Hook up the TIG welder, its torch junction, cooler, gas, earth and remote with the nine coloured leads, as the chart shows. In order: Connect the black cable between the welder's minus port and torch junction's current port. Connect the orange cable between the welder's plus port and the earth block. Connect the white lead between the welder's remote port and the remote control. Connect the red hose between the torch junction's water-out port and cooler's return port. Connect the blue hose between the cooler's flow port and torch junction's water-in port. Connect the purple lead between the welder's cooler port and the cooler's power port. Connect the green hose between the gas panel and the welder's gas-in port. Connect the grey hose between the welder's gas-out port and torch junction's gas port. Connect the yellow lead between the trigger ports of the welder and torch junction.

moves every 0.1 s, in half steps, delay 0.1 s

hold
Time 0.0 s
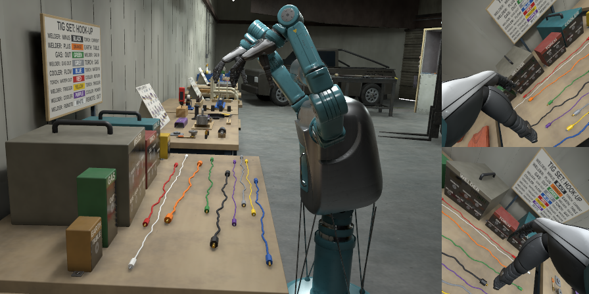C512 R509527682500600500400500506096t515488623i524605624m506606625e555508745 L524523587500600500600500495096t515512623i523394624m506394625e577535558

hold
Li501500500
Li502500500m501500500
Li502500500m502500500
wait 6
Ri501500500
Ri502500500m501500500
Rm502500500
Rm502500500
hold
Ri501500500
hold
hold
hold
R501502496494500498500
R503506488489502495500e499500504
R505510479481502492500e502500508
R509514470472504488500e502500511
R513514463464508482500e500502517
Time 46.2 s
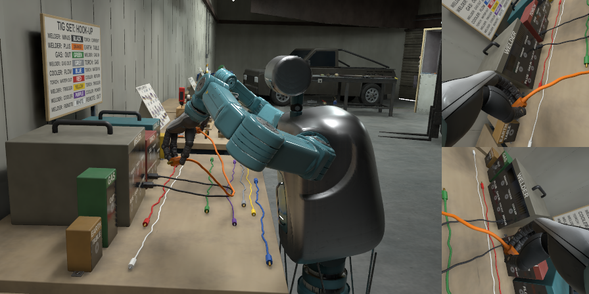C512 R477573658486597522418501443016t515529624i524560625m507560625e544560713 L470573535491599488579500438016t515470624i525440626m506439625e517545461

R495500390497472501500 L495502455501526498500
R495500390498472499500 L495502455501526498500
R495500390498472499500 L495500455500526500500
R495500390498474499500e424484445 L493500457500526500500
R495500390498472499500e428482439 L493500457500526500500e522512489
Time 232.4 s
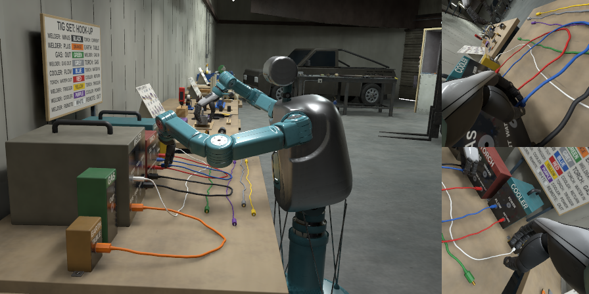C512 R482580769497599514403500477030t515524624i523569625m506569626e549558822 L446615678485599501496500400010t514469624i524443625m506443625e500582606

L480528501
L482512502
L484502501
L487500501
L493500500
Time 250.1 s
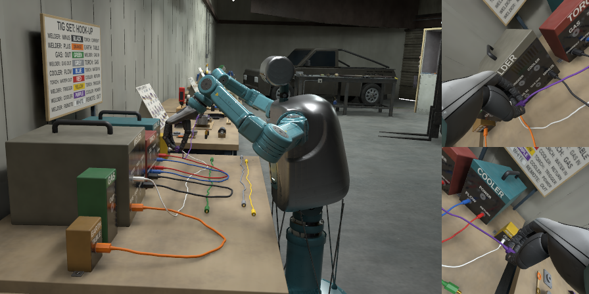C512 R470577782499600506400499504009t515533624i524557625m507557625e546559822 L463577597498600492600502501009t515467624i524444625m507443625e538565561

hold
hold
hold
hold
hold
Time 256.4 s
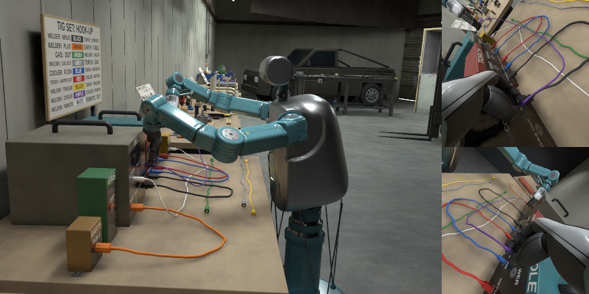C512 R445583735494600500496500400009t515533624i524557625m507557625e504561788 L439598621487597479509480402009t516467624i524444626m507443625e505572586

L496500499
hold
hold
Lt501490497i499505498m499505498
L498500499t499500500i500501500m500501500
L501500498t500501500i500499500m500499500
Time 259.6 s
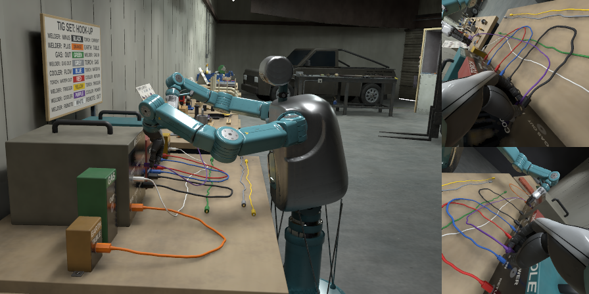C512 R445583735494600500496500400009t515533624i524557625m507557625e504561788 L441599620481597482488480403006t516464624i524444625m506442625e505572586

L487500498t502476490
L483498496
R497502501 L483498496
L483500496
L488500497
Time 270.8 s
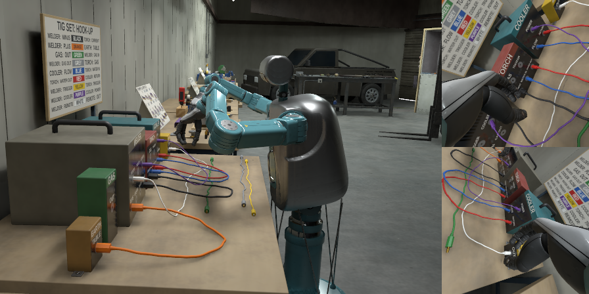C512 R470584795489599509432499427029t515525624i524569626m506569626e552564825 L470586658494599484592499462028t514475625i524432625m506431625e503566589

R515506595501538503500 L507506532505464503500e480462537
R516506593501538503500 L506506531505466503500e482464541
R514508592501538503500 L505506525506470502500e487468537
R514508592502538501500 L504504519504478501500e492472526
R514506592502538501500 L502502511502486501500e495480514
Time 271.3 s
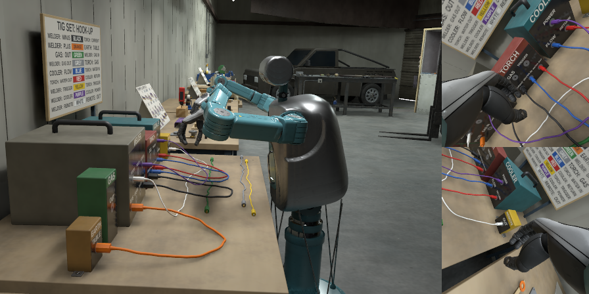C512 R474585820490599512411497455029t515525624i524569626m506569626e565564827 L472587666496599487600503493028t514475625i524432625m506431625e498557599

R516506593501538503500 L501502506e499486509
R514508592501538503500 Le500496500
R514508585502534501500
R512506574502530501500
R508502556502524501500
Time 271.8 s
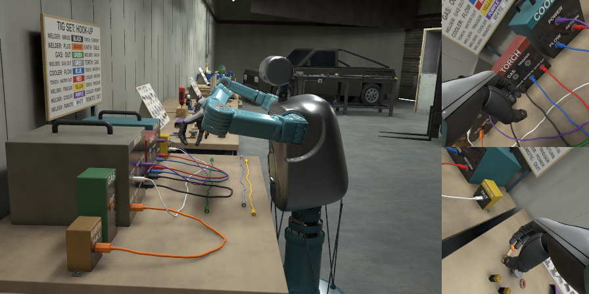C512 R478587844494599515401496487029t515525624i524569626m506569626e569564827 L472588667496599488600504499028t514475625i524432625m506431625e497554601

R505502535502516501500
R501502516
hold
hold
hold
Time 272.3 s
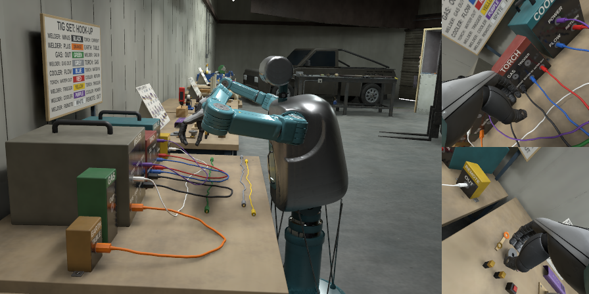C512 R479588853495598517400495499029t515525624i524569626m506569626e570564827 L472588667496599488600504499028t514475625i524432625m506431625e497554601

hold
B499501500
B497505500
L500498500 B493513500
B488523500
R502496497 B483533500
B478540500
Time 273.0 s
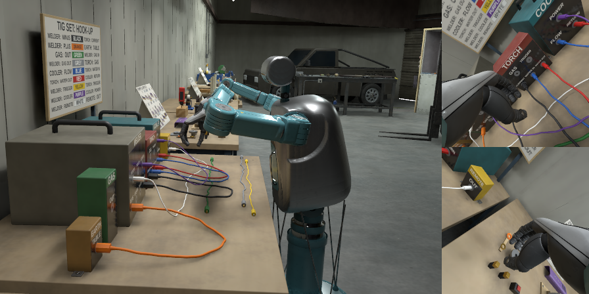C512 R482588848495599516400495499029t515525624i524569626m506569626e573564821 L475588662496599487600504499028t514475625i524432625m506431625e500554595

B475546500
B473551500
B471555500
B470557500
B470557500
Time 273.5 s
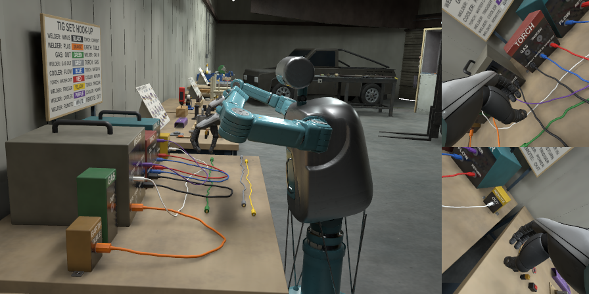C512 R495588820495598517400495499029t515525624i524569626m506569626e586564794 L488588635496599488600504499028t514475625i524432625m506431625e513554568

B471555500
B472552500
B474547500
B478541500
B482534500
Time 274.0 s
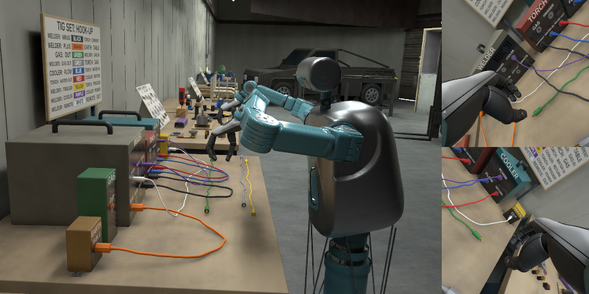C512 R510588789495598517400495499029t515525624i524569626m506569626e601564763 L503588603496599488600504499028t514475625i524432625m506431625e528554537

B487526500
B491516500
B496507500
hold
hold
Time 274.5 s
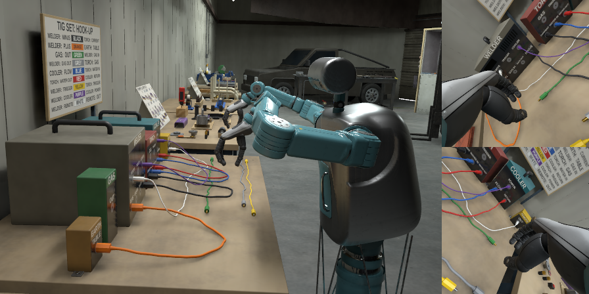C512 R516588776495598517400495499029t515525624i524569626m506569626e607564751 L509588591496599488600504499028t514475625i524432625m506431625e534554524

hold
hold
hold
hold
R490512500 L492512502e502494497
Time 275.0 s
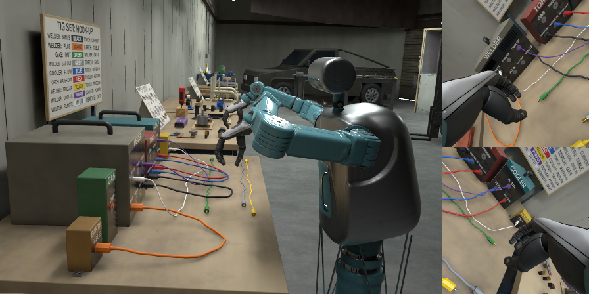C512 R516588777495598517400495499029t515525624i524569626m506569626e607564751 L509588591496599488600504499028t514475625i524432625m506431625e534554525

R476524500 L482526502e503492495
R457542502 L470542501e501508496
R444556503 L459556503e494530501
R434568504 L452570503e492540504
R429574505 L448576505e493540503
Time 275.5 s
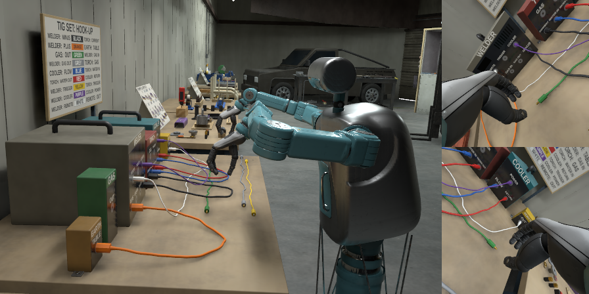C512 R506598777495599516400495499029t515525624i524569626m506569626e600565750 L502598592496599487600504499028t514475625i524432625m506431625e534555524

R434568504 L451570505
R446558504 L459560503502502501500
R462544503 L472542502
R474530502 L482526502
R489514502 L492512502
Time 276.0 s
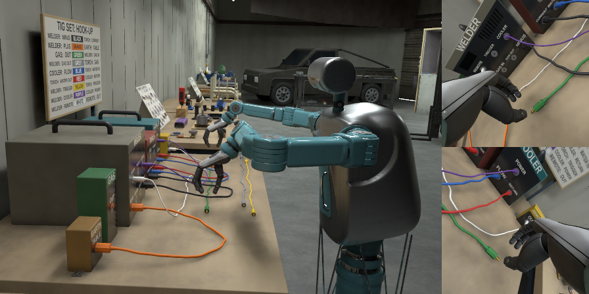C512 R492613778495599516400495499029t515525624i524569626m506569626e585571747 L491613593496599488600504499028t514475625i524432625m506431625e533565526

L497504501500500500500
hold
L500500500
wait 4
L499500502
hold
hold
hold
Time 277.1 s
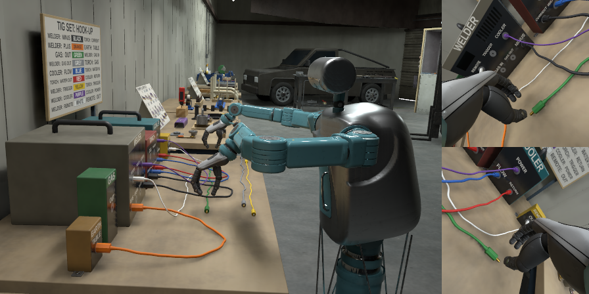C512 R491614778495598517400495499029t515525624i524569626m506569626e584571747 L490614593496599488600504499028t514475625i524432625m506431625e532566526

R500510493 L500510507
R499524487 L499524512
R501540481 L499540519
R500550478 L500550524
R501550481 L501550520
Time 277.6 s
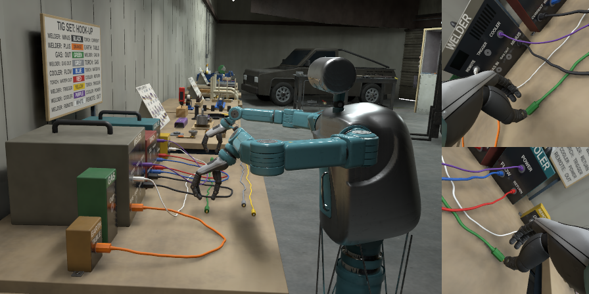C512 R491620775495598517400495499029t515525624i524569626m506569626e585572747 L490620596496599488600503499028t514475625i524432625m506431625e531568528

R500542490 L499542512e497516512
R501532496 L499532504
R499524497 L500524500
L500514500
R500504500
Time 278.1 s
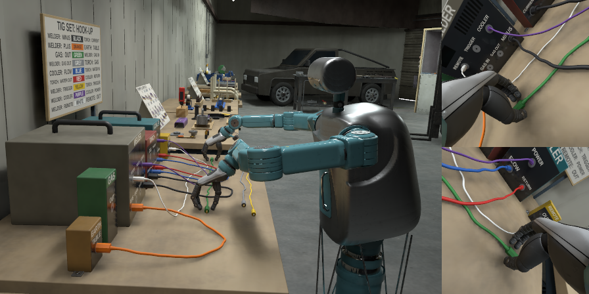C512 R491629773495598517400495499029t515525624i524569626m506569626e586575747 L490629598496599488600504499029t514475625i524432625m506431625e531573532

Lt501500500
hold
Lt501500499
L499502497
Rt500499501 L501500496t502500500
L501500496
Rt501499501
L499502497
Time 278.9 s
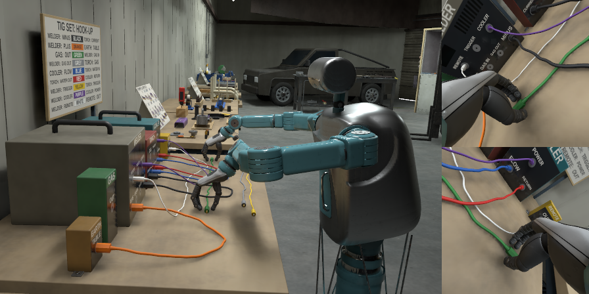C512 R491629773495598517400495499029t515525625i524569626m506569626e586575747 L490629598496599488600504499029t516475624i524432625m506431625e531573531

Rt501499500 Lt499501500
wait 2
Rt500505500i500494500m500494500 Lt499496500i500505500m500505500
hold
Rt500506500i500494500m500494500 Lt499496500i500505500m500505500
Rt500506500i500494500m500494500 Lt499496500i500505500m500505500
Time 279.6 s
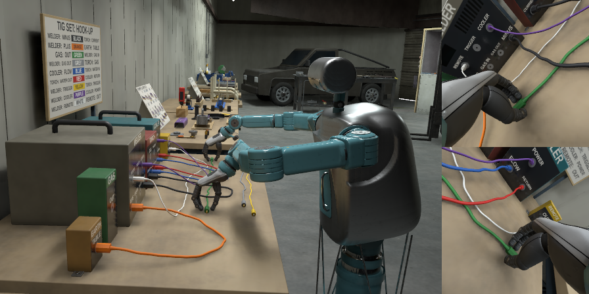C512 R491629773495598517400495499020t515528625i524564626m506563626e586575747 L490629597496599488600503499022t516473624i524436625m506436625e531573531

Rt500506500i500494500m500494500 Lt499496500i500505500m500505500
Rt500506499i500494499m500494499 Lt500495500i500506500m500505500
Rt501503499i499498499m500498499 Lt500495500i500506500m500505500
Rt501511496i499496498m500496497 Lt500499500i500501500m500505500
Rt502518494i498493497m499493496 Lt501492497i499504498m500503498
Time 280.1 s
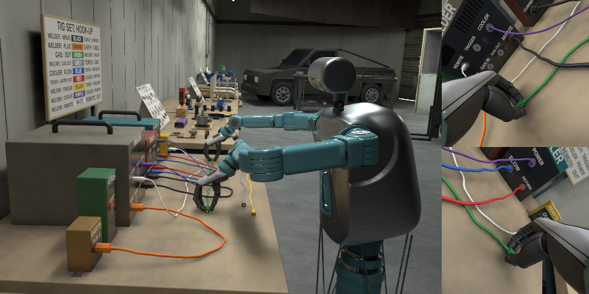C512 R491629773495598517400495499013t515531625i524559625m506559626e586575747 L490629597496599488600503499013t515470625i524442626m506442626e531573531

Rt503522492i498490496m499490495 Lt501484495i499507497m499505497
Ri498490497 Lt502478492i498509496m499507495
Lt502479493
R500492500 L499492502i498510496m500508496
R499476497 L501476503
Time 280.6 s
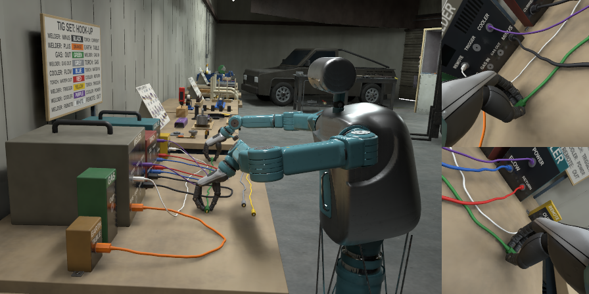C512 R491629773495598517400495499010t515533624i524558625m506558625e586575747 L490629597496599488600503499011t515468624i523442625m506442625e531574531

R509454497 L509456504
R528440495 L522440503
R547432496 L538432502e499462497
R557430495 L548430501e501458496
R567436495498502499500 L555436501e501462498
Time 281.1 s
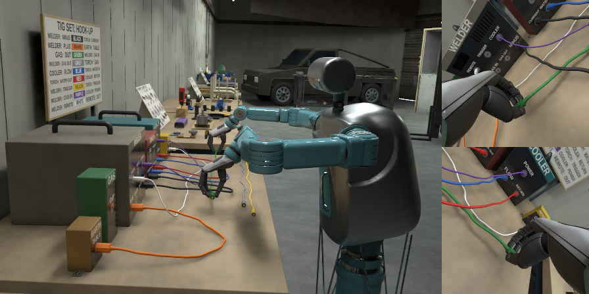C512 R498616772495598517400495499010t515533624i524559626m506558625e592571749 L496616598496599488600504499011t515468624i524442625m507442625e531568530

R577442494498504496500t501520493 L560442500499500497500
R583444496499504494500 L566444499499502494500e504454501
R581440495500504493500 L565442501499504494500e510424500
R563426493497504493500 L551428503499504494500e515412503
R535408492498504496500 L529408508e520410509
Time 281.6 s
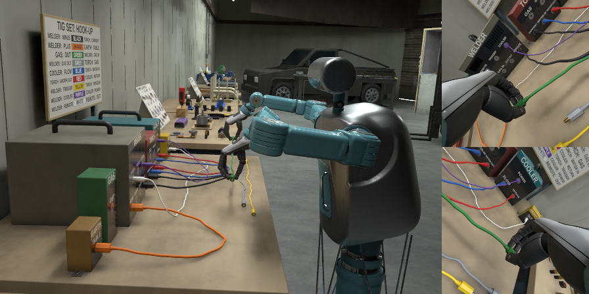C512 R518600770499599517400499503010t515533624i524559626m506558625e611563751 L512600598498599488600502497011t515468624i524443625m507442625e532554530

R511398491499502497500 L509396511
R502398489 L502398511e526426508
R500416490 L500418507e531428504
R499442494 L498442506e525446505
R499468497 L499468504
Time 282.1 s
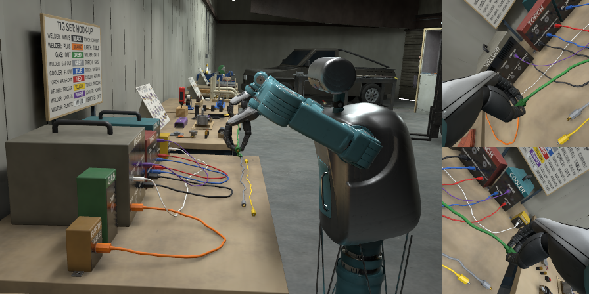C512 R521576768500599516400500504010t514533624i524559626m506558625e607563751 L515576600499599488600500496011t515468624i524443625m507442625e538533532

R500486500 L499486502
hold
hold
hold
hold
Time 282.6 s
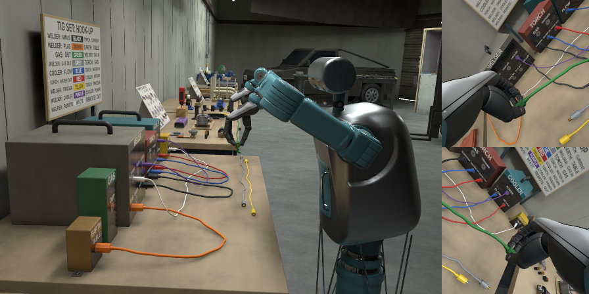C512 R521573768501599516400500504010t514533624i524559626m506558625e604563751 L514573601500599488600500496011t515468624i524443625m507442625e540530532

hold
hold
R497502501
hold
hold
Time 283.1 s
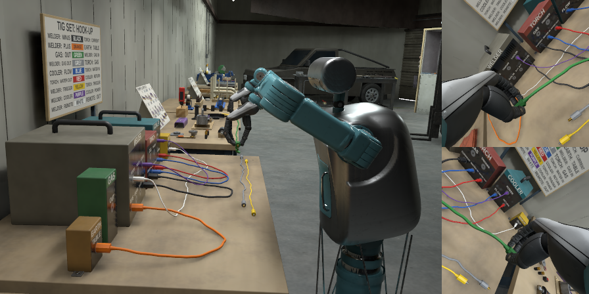C512 R521573768501599516400500504010t514533624i524559626m506558625e604563751 L514573601499599488600500496011t515468624i524443625m507442625e540530532

hold
hold
hold
B502500500
B510504500
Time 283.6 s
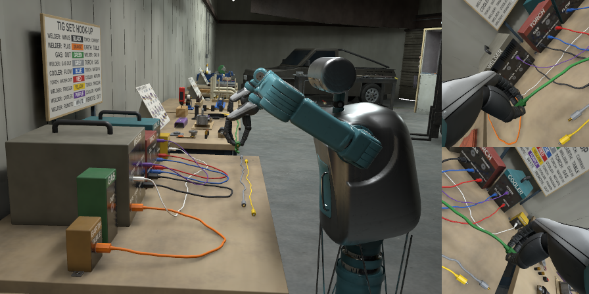C512 R521573768501599516400500504010t514533624i524559626m506558625e604563751 L514573601499599488600500496011t515468624i524443625m507442625e540530532

B522510500
R495500497 B535516500
B545520500
B550522499
B551523499
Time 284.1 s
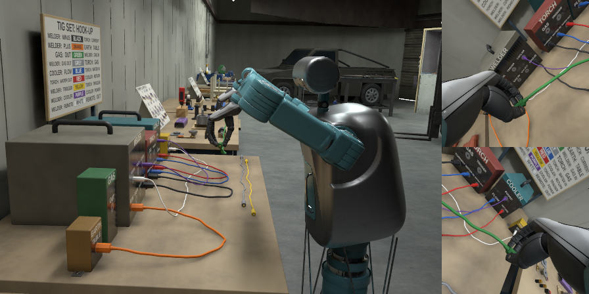C512 R503573761501599516400500504010t514533624i524559626m506558625e589563745 L497573594499599488600500496011t515468624i524443625m507442625e525530526

B548522500
B541518500
B531514500
B519508500
hold
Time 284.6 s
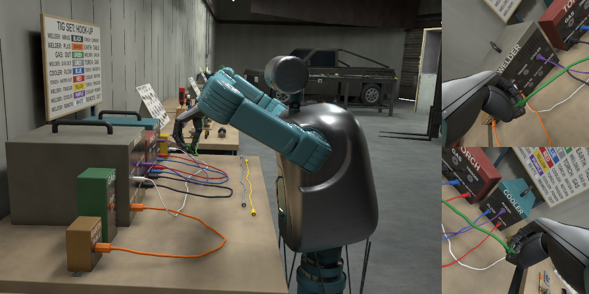C512 R480573752501599516400500504010t514533624i524559626m506558625e564563735 L473573585500599488600500496011t515468624i524443625m507442625e500530517

Rt501519494i498489496m500491497
hold
hold
L498502499
hold
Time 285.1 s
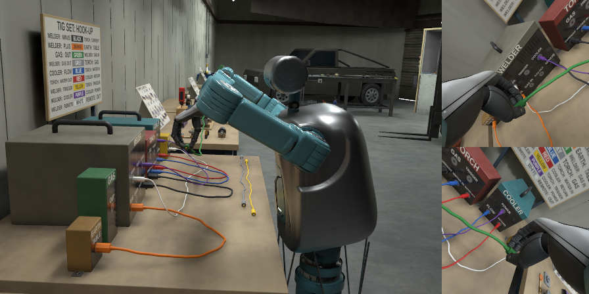C512 R480573752501599516400500504010t514533624i524558625m507559626e563563734 L473573585500599488600500496011t515468624i524443625m507442625e499530516

hold
hold
hold
Rt503520493m499490495 Lt503480494i498510497
hold
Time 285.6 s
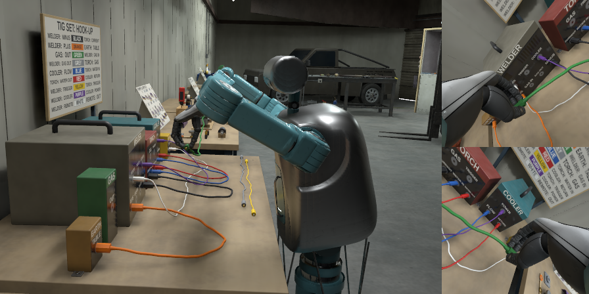C512 R479573752501599516400500504010t514533624i524558625m507559626e563563734 L473573585499599488600500496011t515468624i524443625m507442625e498530516

R499500487500496500500 L499500497500502500500
R498500472499492502500 L498500492500508500500
R497498447499486502500 L497500483500514500500
R497498423497482501500 L495500475500518500500
R495498405496476502500 L494498469500522500500
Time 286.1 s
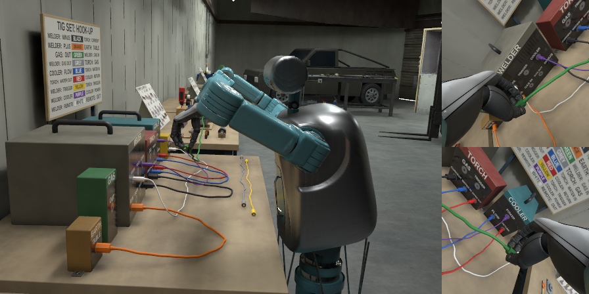C512 R479573744499599516400499497010t514533624i524558625m507559626e564563734 L473573582499599487599500489011t515468624i524442626m507442625e499531513

R494500396496474502500 L494498467500526500500
R493500393496472502500 L492500465501526498500
R491500392496472502500 L492500465501526498500
R491500392496472502500 L494500467500526500500
R494498392495472504500 L494500467500526500500
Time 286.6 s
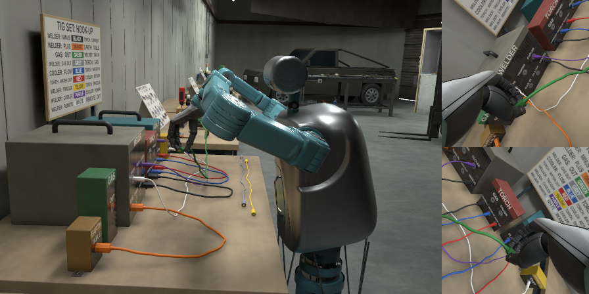C512 R477573716493599513404497473010t514533624i524558625m507559626e562563734 L471573573496599488594500466011t515468624i524442626m507442625e503538500

R494498392495472504500 L494498467500526500500
R493500393496472502500 L492500465501528498500
R493500393496472502500e450502492 L492500465501528498500
R493498393496472502500 L492500465500526500500
R493498393496472502500 L494498467500526500500
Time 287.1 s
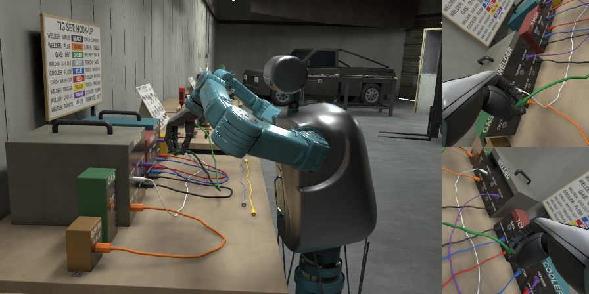C512 R475573687488599507414493449010t514533624i524558625m507559626e551564733 L469573564494599490583499444011t515468624i524442626m507442625e509545488

R493500393496472502500 L494500467501526498500
R491500392495474504500 L491500467501526498500
R493500393495474504500 L494500467500526500500
R493500393496472502500 L494498467500526500500
R493500393496472502500e426498456 L492500465500526500500
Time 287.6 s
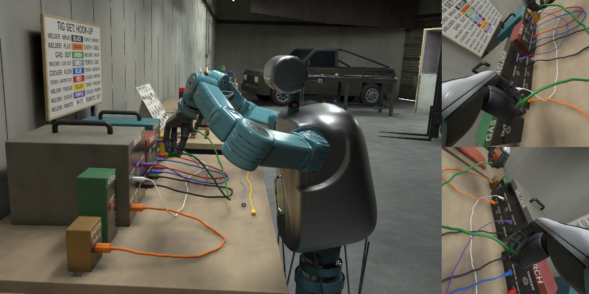C512 R473572658484599501430490430010t514533624i524558625m507559626e532566727 L467572556492599492567500426011t515468624i524442626m507442625e515550481

R492500395496472502500e429496451 L492500465500526500500e520510482
R492498395496472502500e431498448 L494500467500526500500
R493498393495472504500t504520493 L494498467500526500500
R493500393497472505500 L492500465501526498500
R491500392497474505500 L492500465501526498500
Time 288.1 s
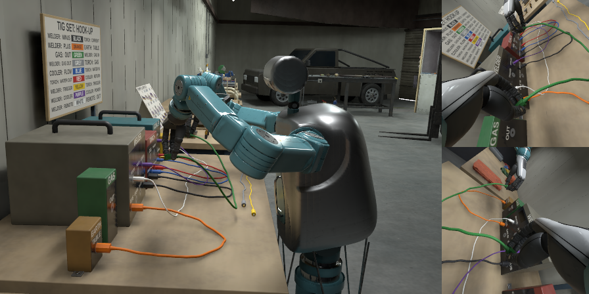C512 R471572629483598494450486414010t514533624i524558625m507558626e513566713 L465572547490599495547500412011t515468624i524442626m507442625e519554477

R493500393496474502500 L492500465500528500500
R489506396496472502500 L489504466500528500500
R483516398495470504500 L484508467500528500500
R470538414495470504500 L470522470498528499500
R458560435496472502500 L457536475498528499500
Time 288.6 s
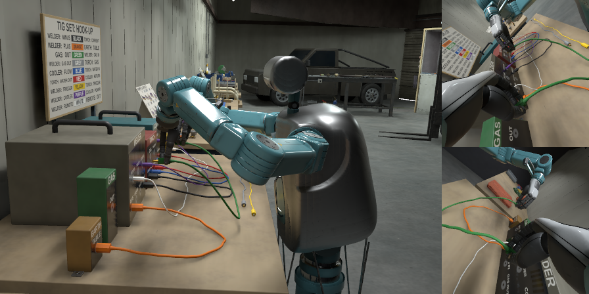C512 R468575601483598487475483405010t515533624i524558625m507558626e498567692 L462574538489599498523500403011t515468624i524442626m507442625e520557476

R446578458496474502500 L448546481500526500500
R443588478497478505500 L444550483500522500500
R446586487497480505500e499544480 L446550487500518500500e466510528
R452578492498482503500 L451546490500516500500
R463558494499488502500 L462534491499512502500
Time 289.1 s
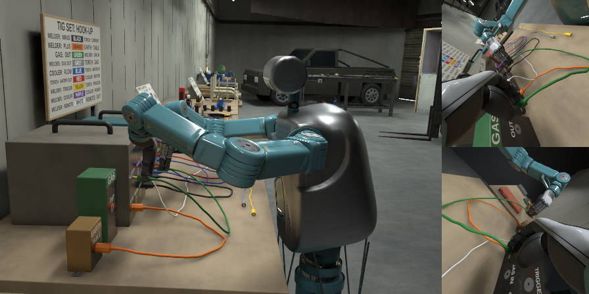C512 R454596592484597481496480402010t515533624i524558625m507558626e495579682 L448586533490599500502501400011t515468624i524442626m507442625e512561482

R475540495499492502500 L475522495499508502500
R487520498 L487510498
L496504499500502500500
R500500500500500500500
hold
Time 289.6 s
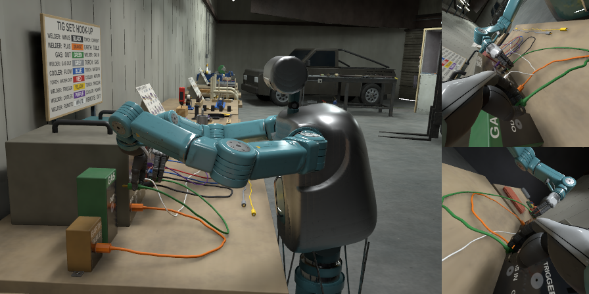C512 R449603591485597479502479402010t515533624i524558625m507558626e495584678 L443590532490599501496500400011t515468624i524442626m507442625e507562486

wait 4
R502498501
hold
hold
hold
L497512501
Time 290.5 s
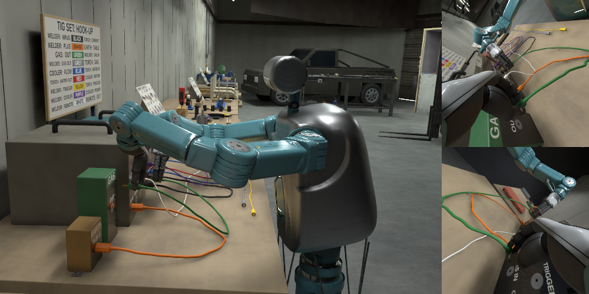C512 R449603591485597479502479402010t515533624i524558625m507558626e495584678 L443590532489599501496500400011t515468624i524442626m507442625e507562486

L492528502
L486548503
L482560502499500502500
L480558501
L479546502
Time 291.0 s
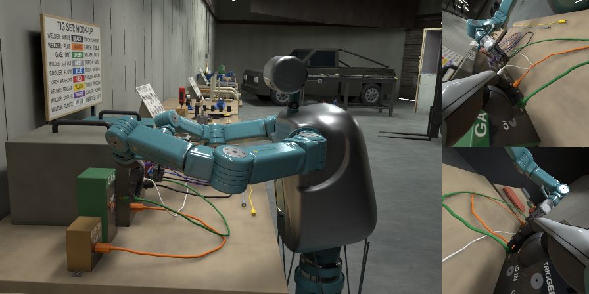C512 R449603591485597479502479402010t515533624i524558625m507558626e495584678 L440601532489599500496500400011t515468624i524442626m507442625e506566486

L479528502t502480493i498511496m499508497
L482512502
L484502501
L487500501
L493498500
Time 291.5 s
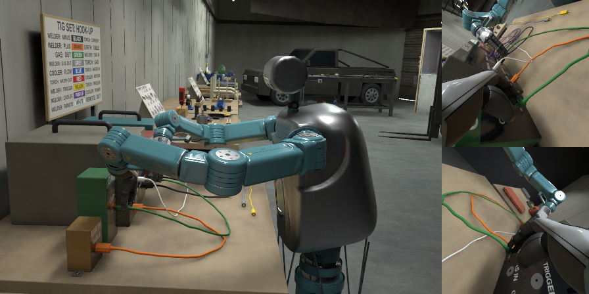C512 R449603591485597479502479402010t515533624i524558625m507558626e495584678 L435606533489599500496500400011t515468624i524442626m506442625e503569490

L497498501
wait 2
Lt503475490i497514494m499511495
L498500499t504474489m499512495
L494500498
L489500498i497515494m499512494
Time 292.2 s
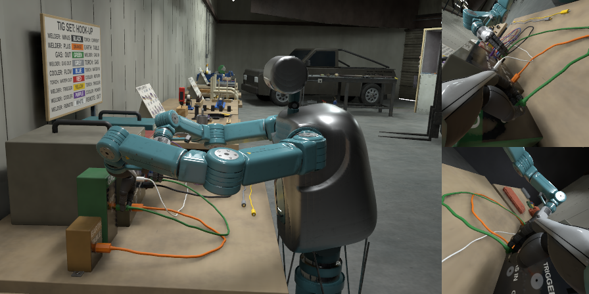C512 R449603591485597479502479402010t515533624i524558625m507558626e495584678 L434606533489599500496500400010t515467624i524442626m506442625e502569491

L487500498e493492510
L485502497
L487502498
L485500497
L483500496
